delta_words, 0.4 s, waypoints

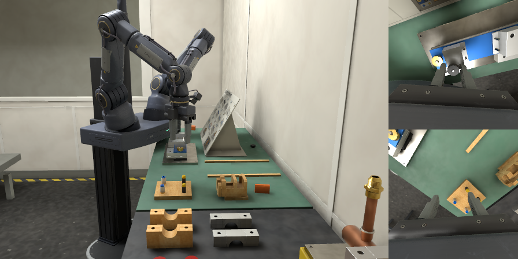R -51 287 1048, 0 100 0, 75 0 -66, 62. L -84 350 1429, 0 100 0, -33 0 -94, 31. Base. Camera 449, 0 24 97, 100 0 0

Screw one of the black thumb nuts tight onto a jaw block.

R right 0 L right 0 ccw 23 B500500500
